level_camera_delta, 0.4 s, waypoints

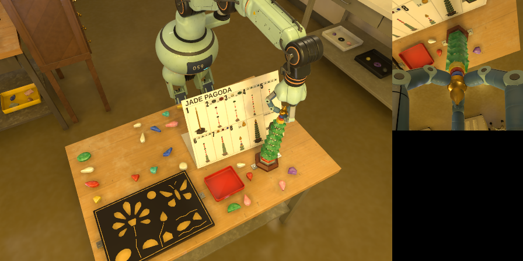R 280 726 620, 1 100 -1, 90 -1 -44, 21, tips 0 -19 131, 15 9 131, -16 10 132. Base. Camera 1029, -1 79 61, 100 2 0

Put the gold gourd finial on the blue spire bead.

R498500501500601499485t500506496i490493493m511492492 B500500500
